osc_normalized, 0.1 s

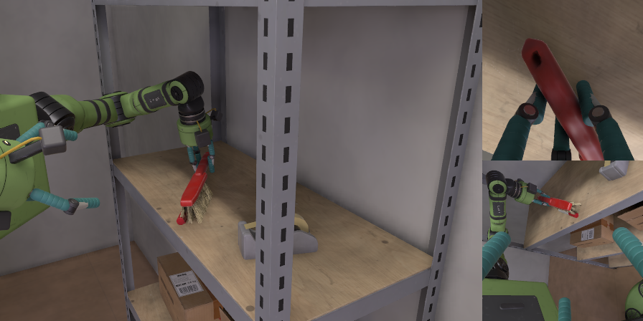R 322 -57 235, 18 91 -38, 86 -34 -39, 102. L 323 471 53, 6 24 -97, 98 15 10, 32. Camera 689 -530 462, -24 91 -34, 97 25 0

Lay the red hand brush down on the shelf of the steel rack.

[0.000, 0.000, 0.000, 0.000, 0.000, 0.000, -1.00, 0.000, 0.000, 0.000, 0.000, 0.000, 0.000, 0.56]
